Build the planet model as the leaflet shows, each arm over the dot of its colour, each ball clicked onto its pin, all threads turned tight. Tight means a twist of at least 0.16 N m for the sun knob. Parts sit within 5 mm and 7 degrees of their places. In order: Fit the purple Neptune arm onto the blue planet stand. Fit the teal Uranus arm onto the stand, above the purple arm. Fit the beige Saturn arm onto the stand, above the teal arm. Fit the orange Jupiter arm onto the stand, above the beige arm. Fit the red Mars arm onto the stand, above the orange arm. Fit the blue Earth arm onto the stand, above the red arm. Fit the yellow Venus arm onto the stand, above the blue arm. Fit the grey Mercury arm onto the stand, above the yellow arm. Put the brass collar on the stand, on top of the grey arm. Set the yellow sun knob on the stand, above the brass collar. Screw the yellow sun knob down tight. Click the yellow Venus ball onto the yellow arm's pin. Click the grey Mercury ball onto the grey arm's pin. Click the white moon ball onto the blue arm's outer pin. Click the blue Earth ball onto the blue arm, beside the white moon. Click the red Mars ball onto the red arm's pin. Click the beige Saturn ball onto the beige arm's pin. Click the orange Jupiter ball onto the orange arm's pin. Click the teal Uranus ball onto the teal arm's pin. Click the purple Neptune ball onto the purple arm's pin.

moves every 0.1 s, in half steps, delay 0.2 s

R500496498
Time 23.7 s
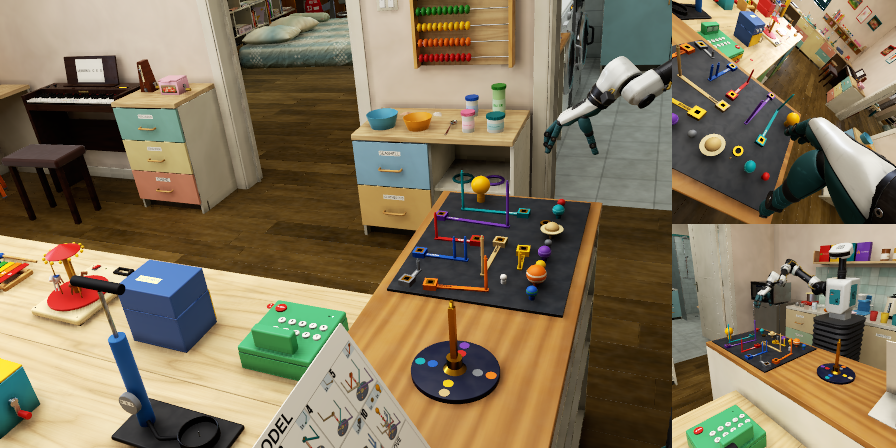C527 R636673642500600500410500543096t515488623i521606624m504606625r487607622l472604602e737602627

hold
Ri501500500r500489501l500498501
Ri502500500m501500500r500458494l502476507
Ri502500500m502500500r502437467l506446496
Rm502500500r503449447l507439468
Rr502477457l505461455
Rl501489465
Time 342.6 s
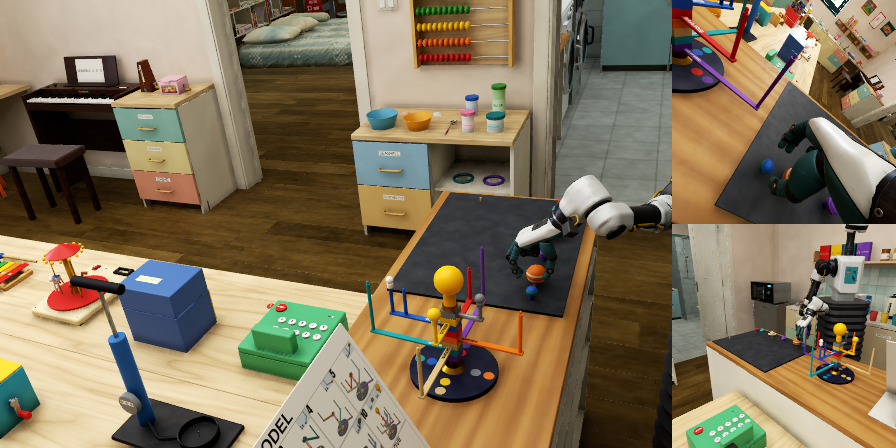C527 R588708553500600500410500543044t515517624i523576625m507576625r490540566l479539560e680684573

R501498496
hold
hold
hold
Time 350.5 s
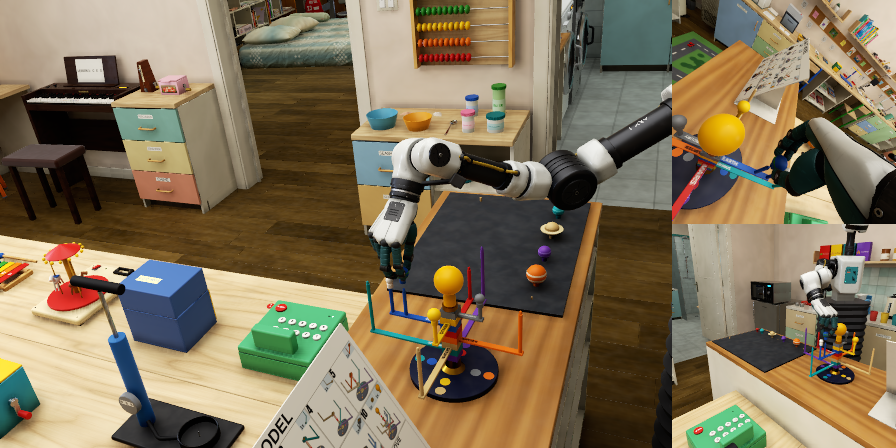C527 R513670513500600500443500418017t515529624i524560626m506562625r490543556l478542551e600644540

R504516499
R502510498
R502506498
hold
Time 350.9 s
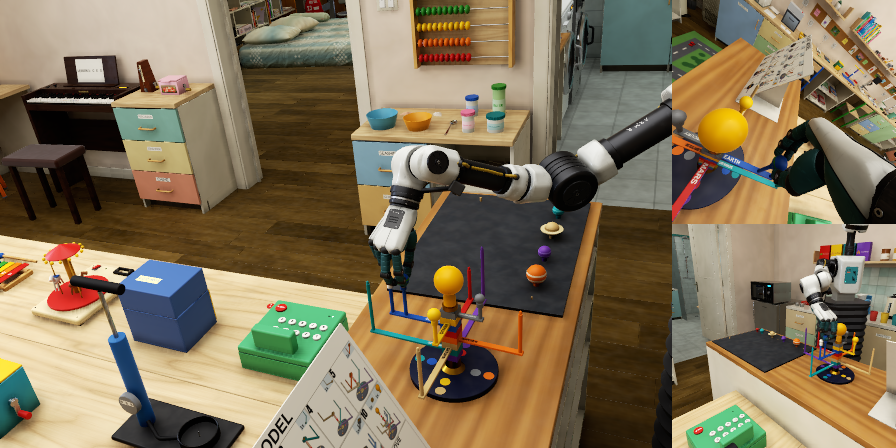C527 R513675513501600500442501418017t515529624i524560626m506562625r490543556l478542551e601645540

hold
hold
R502500500498500498500
R502506500497500495500
R500510502497500493500
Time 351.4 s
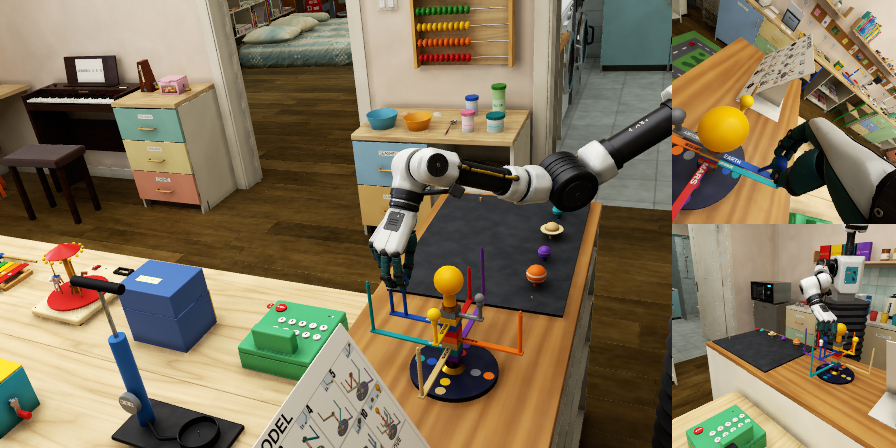C527 R512675513501600500442501418017t515529624i524560626m506562625r490543556l478542551e601645540

R500514502
R502518500499498496500t503522492i497487495m500492496
R502522500t503525491i497486495m500491496
R502526500499500496500t504527490i497485495m500490496
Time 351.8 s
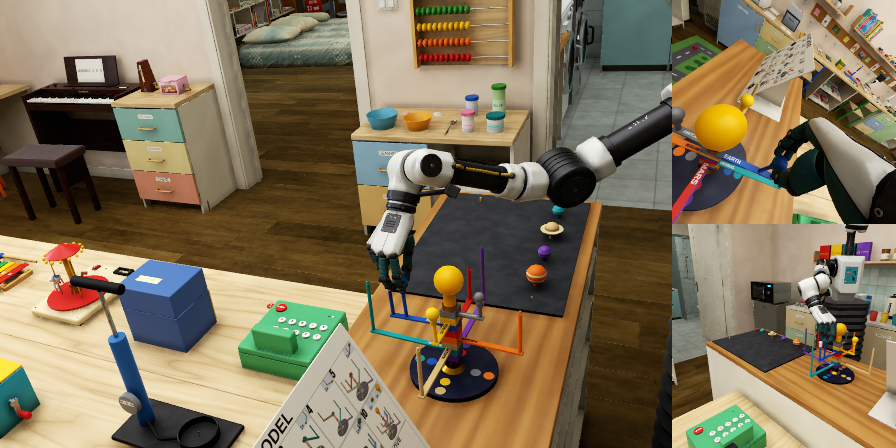C527 R512677513504600498442501418016t515529624i524560625m506562624r490543556l478542551e599643540

R504528501
R504528501
Rt503527490i497486495
hold
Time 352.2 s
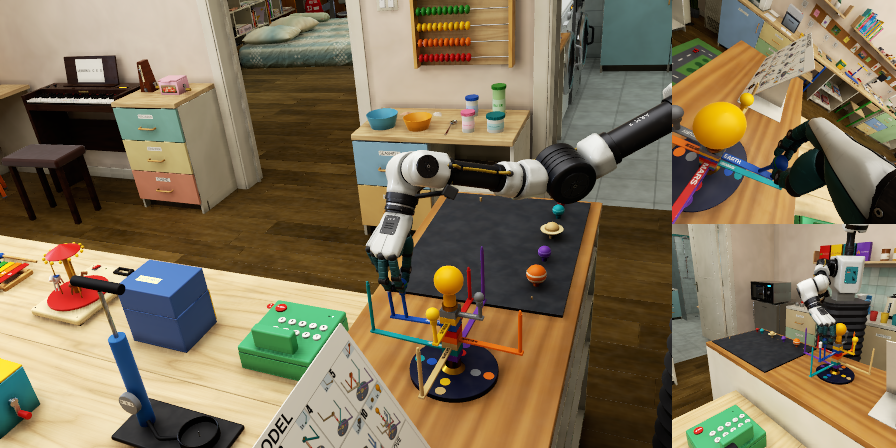C527 R512677513505600497442500418016t515529624i524559626m506562624r490543556l478542551e599641540

R504524499
R506510499502500498500
R509496498504500503500
R511488496505500505500
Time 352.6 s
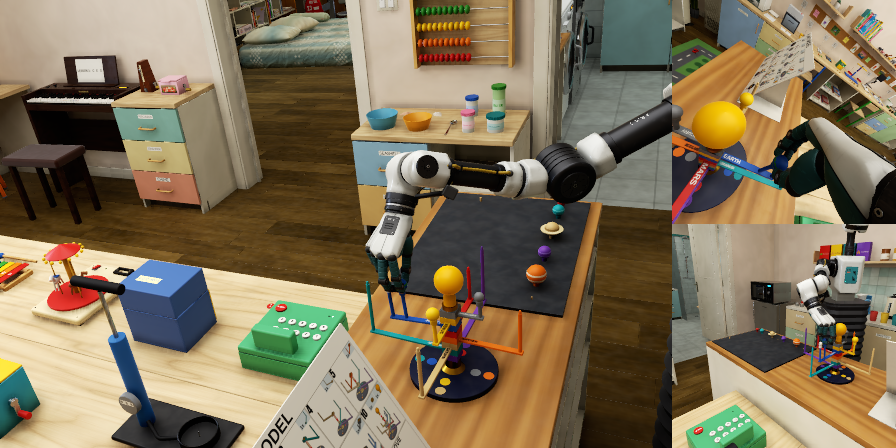C527 R512677513505600497442500418016t514530624i525559626m506562624r490543556l478542551e599641540

R511482496505500507500
R511484496
hold
hold
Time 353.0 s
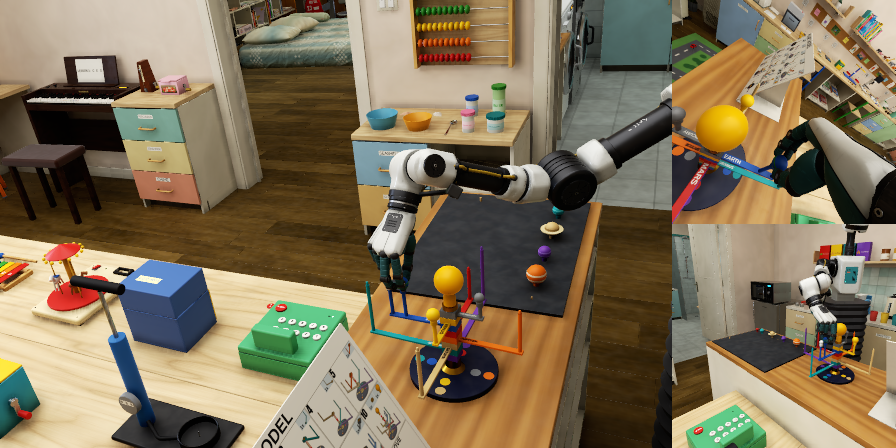C527 R512676512502600499442501418016t514530624i525560626m507562625r490543556l478542551e600644540

Rt503523492i497487495m499490496
Rt502519494i497489496m499492497
hold
Rt503520494
Rt503522493i498488495m500491496
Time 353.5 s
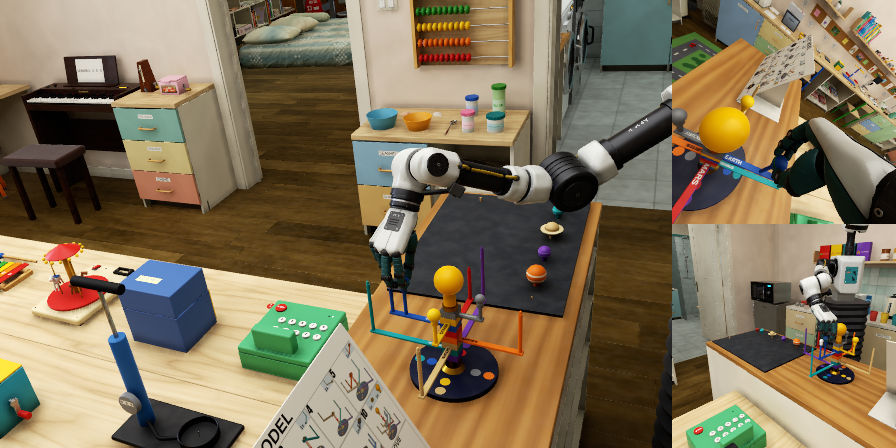C527 R513675512502600499442500418017t514529624i524560626m506562625r490543556l478542551e601645540

Rt502515496i499492497m500494498
R502494500t500503499i500498499m500499499
R502492500t500498500i499502500m500502500
Rt500497500i499504500m500504500
Rt500494500i500508500m500507500r500499501l500500501
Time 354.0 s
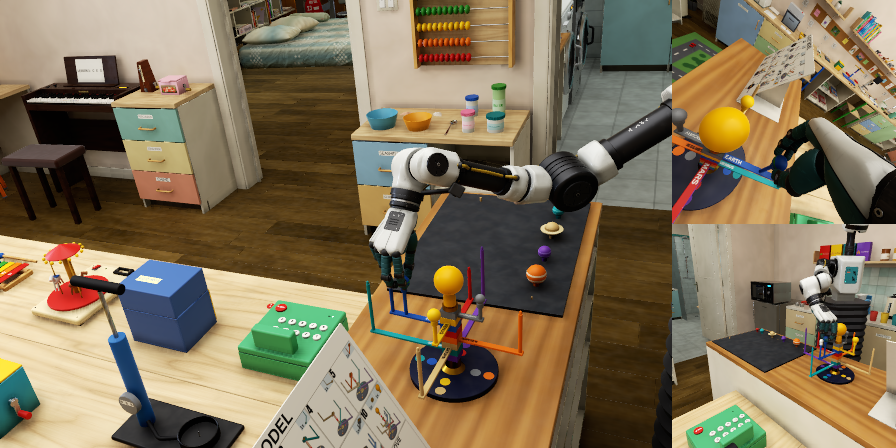C527 R513675512502600499442501418019t515528624i525561626m506563625r490543556l478542551e601645540

R504494499t500490500i500514500m500510501r500498504l500498504
R504490499t500493500i500510500r500499503l500499503
R505482497r500498506l501498505
R504470499r500499504l500500503
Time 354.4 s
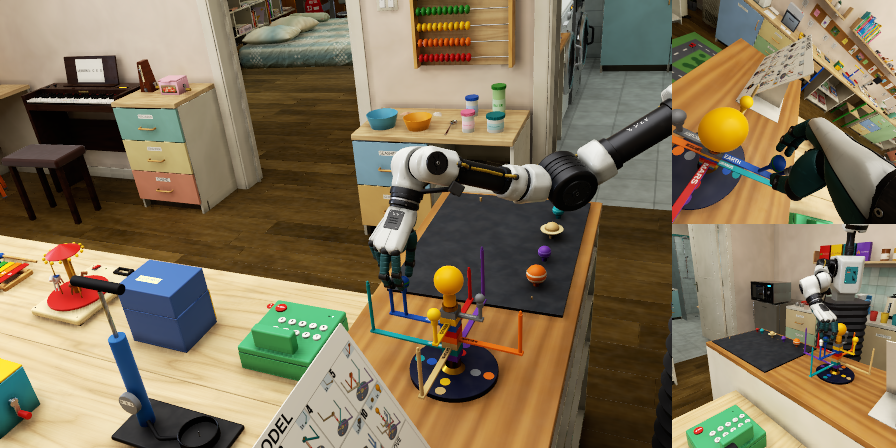C527 R513674513502600499442500418036t514520624i524572626m506572625r490542558l478541553e601645540

R504450499t501500500r500500504l500500503
R508440503502502500500r500500502l500500502
R514444511502510500500r500500502
R525462519500520502500r500500502
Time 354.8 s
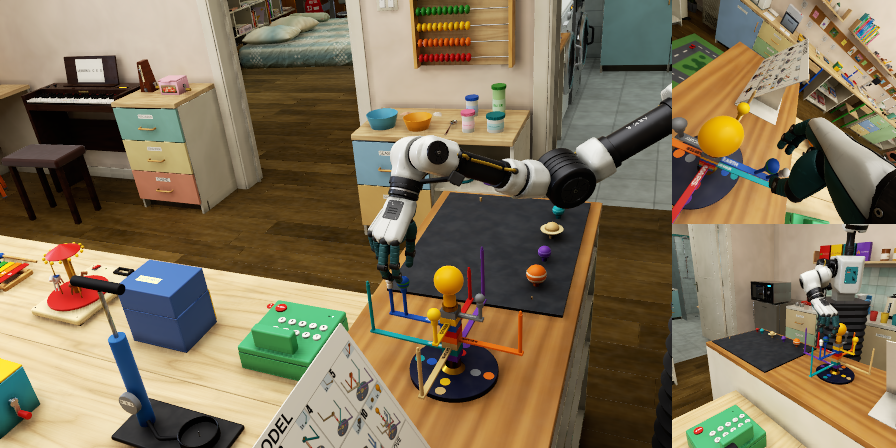C527 R513667513501600499442500418040t515519624i524574626m506574626r490541563l478540557e600643540

R535486531500530502500r500500502l501500501
R540508536502534500500
R539518534502532500500r500499501
R532520526500526500500l500499501
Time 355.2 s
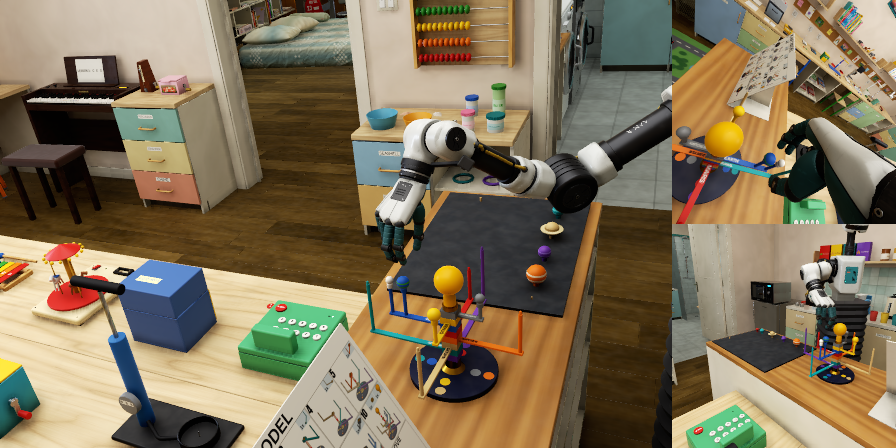C527 R519663518500600500428500431040t515519624i524574626m506574626r490541566l479540559e604651545

R521516518500520500500
R515510509500512500500
hold
hold
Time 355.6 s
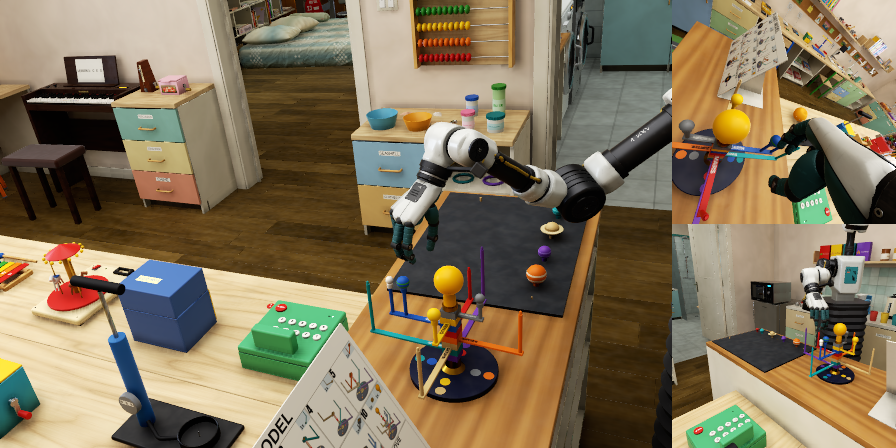C527 R523666523500600500418500442040t515519624i524574626m506574626r490540566l479539560e609658549

hold
B500500499
B499500494
B499500485
R504496501 B498501476
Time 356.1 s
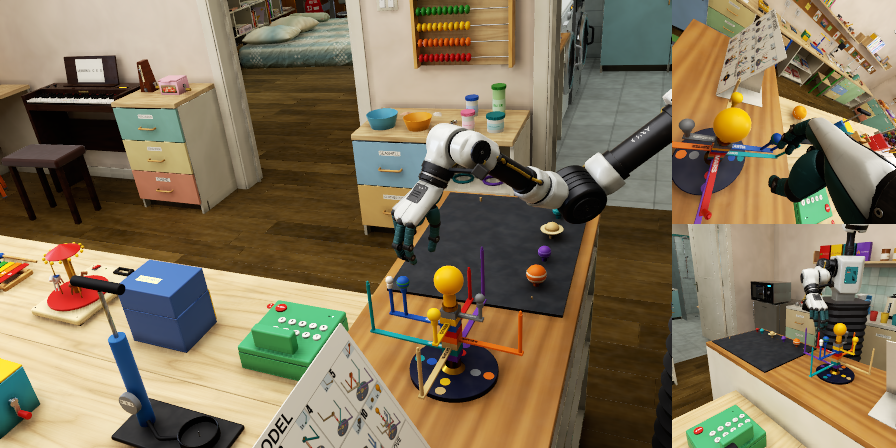C527 R523667523500600500418500443040t515519624i524574626m506574626r490540566l479539560e609658550

B497501467
B496501458
B495501449
B495502442
